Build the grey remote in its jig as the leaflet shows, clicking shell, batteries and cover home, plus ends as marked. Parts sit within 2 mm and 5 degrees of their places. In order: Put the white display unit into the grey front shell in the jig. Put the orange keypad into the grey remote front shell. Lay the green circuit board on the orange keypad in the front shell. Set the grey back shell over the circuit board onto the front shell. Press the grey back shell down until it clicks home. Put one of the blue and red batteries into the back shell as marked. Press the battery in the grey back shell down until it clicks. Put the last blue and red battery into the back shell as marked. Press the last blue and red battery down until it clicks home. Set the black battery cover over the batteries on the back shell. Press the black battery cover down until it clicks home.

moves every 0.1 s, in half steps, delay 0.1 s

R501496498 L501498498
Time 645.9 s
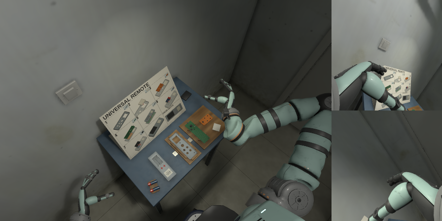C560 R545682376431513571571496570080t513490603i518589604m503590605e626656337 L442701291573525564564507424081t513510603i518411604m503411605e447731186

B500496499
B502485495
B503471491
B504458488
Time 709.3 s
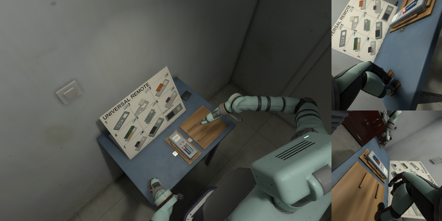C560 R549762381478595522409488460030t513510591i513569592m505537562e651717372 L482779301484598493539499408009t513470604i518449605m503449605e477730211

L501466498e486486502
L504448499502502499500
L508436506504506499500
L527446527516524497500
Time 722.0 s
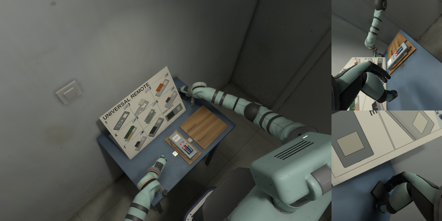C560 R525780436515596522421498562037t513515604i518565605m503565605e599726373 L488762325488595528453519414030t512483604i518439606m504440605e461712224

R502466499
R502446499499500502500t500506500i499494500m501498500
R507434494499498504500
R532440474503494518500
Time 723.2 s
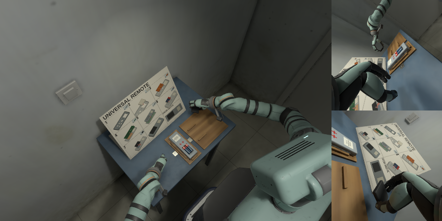C560 R536764400479594527405474517036t513516604i518566606m504564605e639730368 L488762325488595528453519414030t512483604i518439606m504440605e461712224

R478502392504446486500
R476502392504444486500
R476502392504444486500
R474502393506446486500
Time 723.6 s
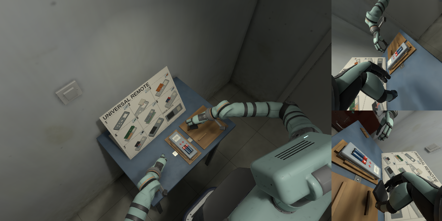C560 R531764377478595522404484476036t513516604i518566606m504564605e636725373 L488762325487595528453519414030t512482604i518439606m504440605e461712224

R475502395505446488500
R476502399503446489500
R479506408503452491500
R485516438502468493500
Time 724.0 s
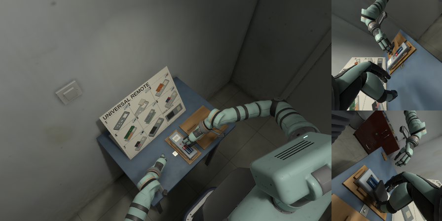C560 R526766354479596518420494440036t513516604i518566606m504564605e625723377 L488762325488595528453519414030t512483604i518439606m504440605e461712224

R493522471501484496500
R499514490t501508499m499499500
Rt501506499i500493499m499500500
hold
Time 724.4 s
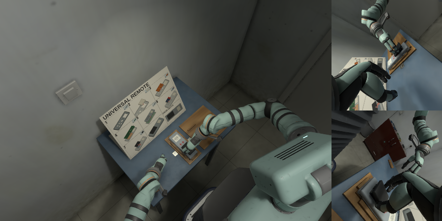C560 R524769348480597517427497432036t513516604i518566606m503563605e619725377 L488762325488595528453519414030t512483604i518439606m504440605e461712224

hold
R501502498502502506500i499494499m500499500
R503506497505502509500t501504500i499496500m501500500
R504508499507502508500
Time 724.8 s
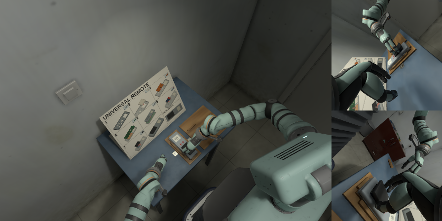C560 R524770348478596518427495432036t513515604i518566605m503563605e619725376 L488762325488595528453519414030t512483604i518439606m504440605e461712224

R504508499507502508500t501505500
Rt501507499i500494499
R502500499501500502500t501508499i500493499m500499500
Rt501509499
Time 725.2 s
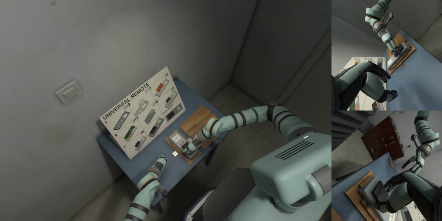C560 R524771348473594521426494433037t513515605i518566606m504563605e622728374 L488762325488595528453519414030t512483604i518439606m504440605e461712224

Ri500492499
Rt501508499i500494499
Rt500502500i500498500
Rt500499500i500501500m500501500
Rt500498500i500501500m500502500
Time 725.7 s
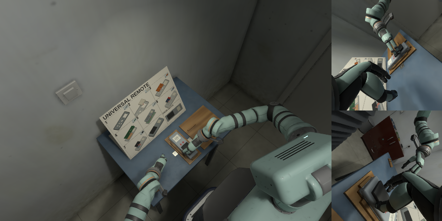C560 R524771348473594521426494433037t513515605i518566606m504563605e622728374 L488762325488595528453519414030t512483604i518439606m504440605e461712224

Rt500498500i500502500m500503500
Rt500497500i500502500m500503500
Rt500494500i500505500m500506501
Rt500495500i500504500m500506501
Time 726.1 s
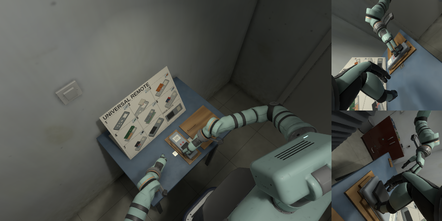C560 R524772348473594521426494433041t513513605i518568606m504566604e622728374 L488762325488595528453519414030t512483604i518439606m504440605e461712224

R501498498i500502500m500504501
Rm500501500
R502496499i500499500
R502488499
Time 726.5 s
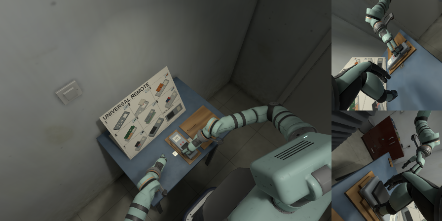C560 R524772348473594521426494433050t513508605i518572606m504571605e622728374 L488762325488595528453519414030t512483604i518439606m504440605e461712224

R502478499
R502474499
R501474498
hold
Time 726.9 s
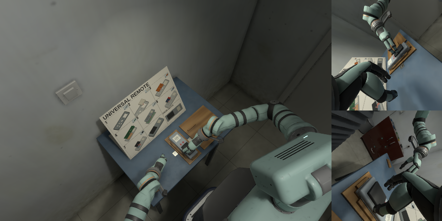C560 R524768348473594521426494433050t513508605i518571606m504570605e622726375 L488762325488595528453519414030t512483604i518439606m504440605e461712224

hold
R502496499
hold
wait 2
R500500500496500495500t500505500i500496500m500494500
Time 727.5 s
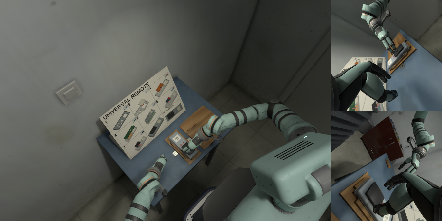C560 R524767348473594521426494433050t513508605i518571606m504570605e622726376 L488762325488595528453519414030t512483604i518439606m504440605e461712224

R498500501493500490500t500511500i500490500m500489500
R498500501490500488500t500511500i500489500m500488500
R499500498490498488500t500511500i500488500m500488500
R499500498490498488500t500511500i500493500m500495500
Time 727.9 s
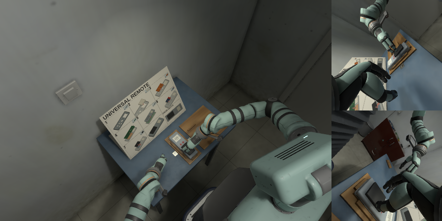C560 R524767348480597515426496433030t513517605i518561606m504560605e619724377 L488762325488595528453519414030t512483604i518439606m504440605e461712224

R500500500492500488500t500504500i500493500m500495500
R500500500492500488500t500504500i500495500m500496500
R500500500490500488500t500505498i499494498m500497499
R500500500490500488500t501519493i499486495m500493497
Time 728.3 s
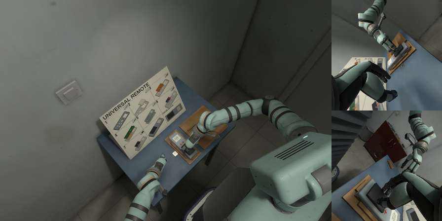C560 R524768348489599508426498433016t513524605i518553606m504553605e615721379 L488762325488595528453519414030t512483604i518439606m504440605e461712224

R500502500490500488500t500501500i499500500m500499500
R500502500490500488500i500504501
R500500500493500490500
R500504500496500495500
